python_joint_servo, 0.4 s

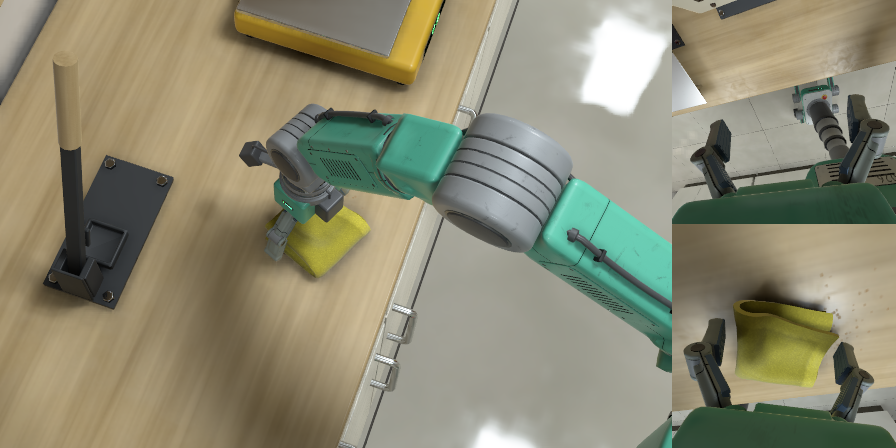R joints 129 -3 -15 91 21 -40 -2, 555 -365 17, 1 0 -100, -36 -93 0, 110. L joints 153 16 39 83 -29 -84 35, 496 189 348, 0 0 -100, 0 -100 0, 116. Torso joints 239. Base. Camera 321 190 1377, 13 -38 -92, -93 -37 2
right.servo_j([2.244, -0.046, -0.257, 1.590, 0.358, -0.694, -0.039])
right.gripper.move(0.110)
left.servo_j([2.665, 0.276, 0.679, 1.452, -0.502, -1.467, 0.608])
left.gripper.move(0.116)
torso.move(0.239)
base.move(0.000, 0.000, 0.000)

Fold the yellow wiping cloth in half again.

right.servo_j([2.308, 0.008, -0.233, 1.558, 0.269, -0.790, -0.188])
right.gripper.move(0.098)
left.servo_j([2.664, 0.275, 0.680, 1.451, -0.502, -1.467, 0.608])
